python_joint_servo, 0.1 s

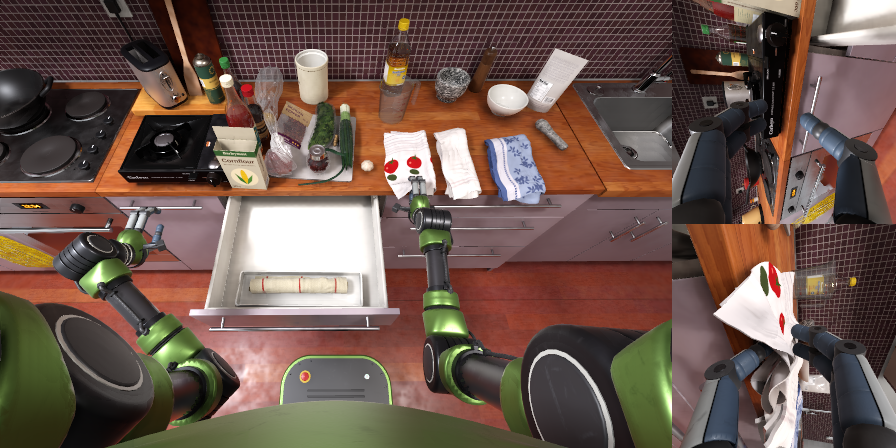R joints 5 3 86 4 -49 -6, 690 -255 914, 99 0 -17, 17 0 99, 15, tips 0 -16 146, 12 16 147, -12 17 147. L joints 48 0 112 19 -93 -44, 504 495 993, 91 0 -41, -41 0 -91, 36, tips 0 27 145, 12 -26 146, -12 -27 147. Torso joints 693. Base. Head 0 60. Camera 99 1 1682, 50 0 -87, 0 -100 0
right.servo_j([0.085, 0.059, 1.503, 0.071, -0.864, -0.108])
right.gripper.move(0.015)
right.move_thumb(0.000, -0.016, 0.146)
right.move_index(0.012, 0.016, 0.147)
right.move_middle(-0.012, 0.017, 0.147)
left.servo_j([0.835, -0.004, 1.950, 0.328, -1.630, -0.764])
left.gripper.move(0.036)
left.move_thumb(0.000, 0.027, 0.145)
left.move_index(0.012, -0.026, 0.146)
left.move_middle(-0.012, -0.027, 0.147)
torso.move(0.693)
base.move(0.000, 0.000, 0.000)
head.move(-0.001, 1.050)

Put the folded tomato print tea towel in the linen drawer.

right.servo_j([0.085, 0.059, 1.493, 0.072, -0.854, -0.110])
right.gripper.move(0.005)
right.move_thumb(0.000, -0.010, 0.146)
right.move_index(0.012, 0.011, 0.147)
right.move_middle(-0.012, 0.012, 0.147)
head.move(0.001, 1.049)
